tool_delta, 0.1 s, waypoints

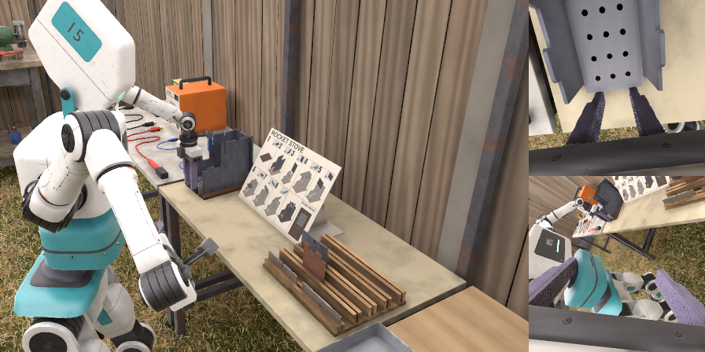R -173 604 862, -12 42 90, 46 83 -32, 128. L -273 917 1806, 0 100 -1, 57 -1 -82, 40. Base. Camera 951, 1 44 90, 100 -2 0

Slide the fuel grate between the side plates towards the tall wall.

R500500499499499501500 L516500500501502500499 B500500500
